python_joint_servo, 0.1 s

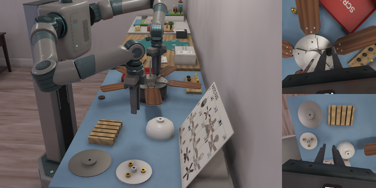R joints 68 55 -59 98 -101 104 -144, 604 -400 198, 0 0 -100, -3 100 0, 28. L joints 103 38 -119 119 -91 67 -127, 519 185 139, 0 1 -100, 43 90 0, 23. Torso joints 714. Base. Camera 994 -1384 771, -31 85 -43, 94 34 -1
right.servo_j([1.182, 0.968, -1.025, 1.717, -1.761, 1.816, -2.511])
right.gripper.move(0.028)
left.servo_j([1.793, 0.664, -2.072, 2.072, -1.592, 1.175, -2.221])
left.gripper.move(0.023)
torso.move(0.714)
base.move(0.000, 0.000, 0.000)

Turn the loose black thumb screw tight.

right.servo_j([1.181, 0.969, -1.025, 1.717, -1.761, 1.814, -2.512])
left.servo_j([1.791, 0.664, -2.070, 2.072, -1.591, 1.169, -2.867])
left.gripper.move(0.000)
